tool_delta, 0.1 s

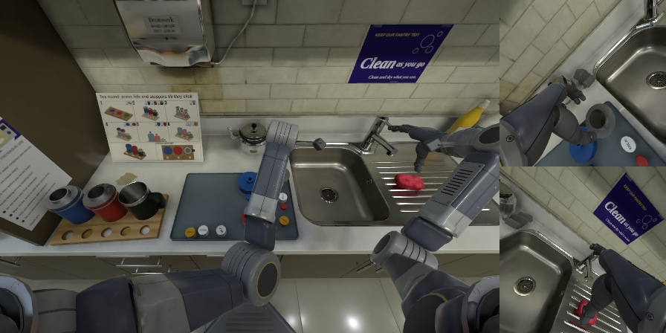R 482 429 427, 0 98 21, -1 -21 98, 96, tips -12 -11 117, 26 138 102, 4 140 113, -16 134 108, -36 121 88. L 109 500 463, 0 100 0, -17 0 -99, 68, tips 15 -5 125, 24 -88 125, 7 -88 125, -10 -40 66, -21 -39 59. Base. Head 0 49. Camera 651, 0 75 66, 100 0 0

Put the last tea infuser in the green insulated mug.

R500500500i500501499m499500500r500499500l500500500 L501499522500500500501t500501500i500500500m500500500r500500500l499500499 B500500500
